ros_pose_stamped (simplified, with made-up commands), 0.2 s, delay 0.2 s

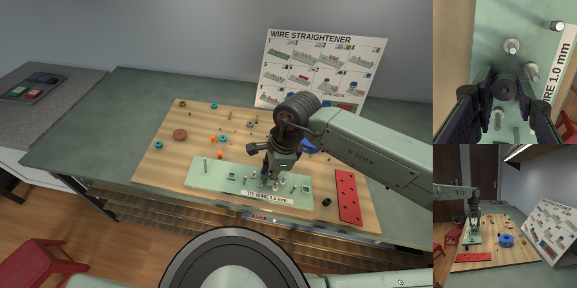R 547 -78 814, 0 0 -100, -99 -17 0, 26. Base. Camera 230 16 1316, 62 13 -77, 21 -98 0
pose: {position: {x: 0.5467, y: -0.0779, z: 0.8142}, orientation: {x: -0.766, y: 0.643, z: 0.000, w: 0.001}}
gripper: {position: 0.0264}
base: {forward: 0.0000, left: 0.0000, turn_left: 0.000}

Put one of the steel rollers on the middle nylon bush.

pose: {position: {x: 0.5468, y: -0.0779, z: 0.8134}, orientation: {x: -0.766, y: 0.643, z: 0.000, w: 0.000}}
gripper: {position: 0.0414}
base: {forward: -0.0001, left: -0.0003, turn_left: 0.000}
